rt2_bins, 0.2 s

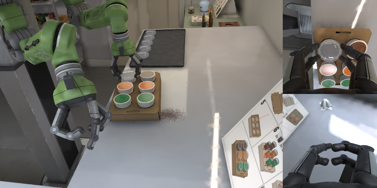R 410 -529 181, 35 -61 -71, -87 -50 0, 0, tips 0 0 147, 18 11 108, -18 11 108, -18 -11 108. L 375 -44 76, 3 1 -100, 99 9 4, 53, tips 19 34 146, 18 -34 147, -18 -34 146, -18 34 146. Base. Camera 618 -856 545, -20 80 -56, 98 17 -9

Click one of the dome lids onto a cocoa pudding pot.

0 128 128 128 128 128 128 255 128 128 128 128 128 128 128 128 128 128 128 128 128 128 126 128 131 128 179 128 128 128 128 128 128 128 128 128 128 128 128 128 128 128
